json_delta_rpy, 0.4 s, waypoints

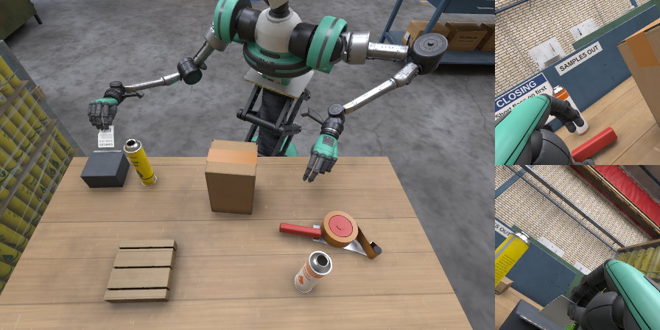R 663 -385 135, 73 49 -48, 40 25 88, 0, tips 16 43 123, 21 54 125, 4 54 125, -12 49 120, -28 52 109. L 483 343 147, 56 -3 -83, -81 -21 -54, 46, tips 15 -17 124, 23 -77 126, 7 -77 125, -10 -40 66, -22 -39 59. Base. Camera 997 393 784, -55 -29 -78, -50 86 3

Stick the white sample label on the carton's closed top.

{"right": {"position": {"x": -0.7, "y": -0.4, "z": 2.1}, "rotation": {"roll": 0.1, "pitch": -0.1, "yaw": 0.1}, "thumb": {"thumb_x": 1.7, "thumb_y": 10.3, "thumb_z": -4.0}, "index": {"index_x": -0.9, "index_y": -7.8, "index_z": -3.0}, "middle": {"middle_x": 0.3, "middle_y": -4.6, "middle_z": -2.1}, "ring": {"ring_x": -0.3, "ring_y": -0.2, "ring_z": 0.2}, "little": {"little_x": 0.1, "little_y": 0.6, "little_z": 0.0}}, "left": {"position": {"x": 74.0, "y": 86.6, "z": 4.8}, "rotation": {"roll": 13.6, "pitch": 14.2, "yaw": 14.7}, "thumb": {"thumb_x": -0.6, "thumb_y": 0.4, "thumb_z": -0.3}, "index": {"index_x": 0.0, "index_y": 0.2, "index_z": 0.0}, "middle": {"middle_x": 0.0, "middle_y": -0.2, "middle_z": 0.0}, "ring": {"ring_x": -0.1, "ring_y": -0.8, "ring_z": -0.8}, "little": {"little_x": 0.4, "little_y": -0.1, "little_z": -0.6}}}
